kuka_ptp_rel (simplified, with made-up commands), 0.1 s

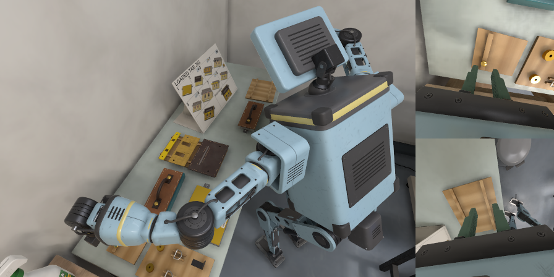R joints 139 43 -106 82 -77 89 -87, 588 -295 126, 0 0 -100, -83 -56 0, 32. L joints 112 106 -81 61 93 -92 -101, 210 815 74, -1 -1 -100, -83 -55 1, 28. Torso joints 348. Base. Camera -219 667 877, 58 -34 -74, -55 -83 -4

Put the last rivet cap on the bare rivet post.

L: PTP_REL {A1 -0.08, A2 0.00, A3 -0.61, A4 0.06, A5 0.35, A6 0.59, A7 0.02}
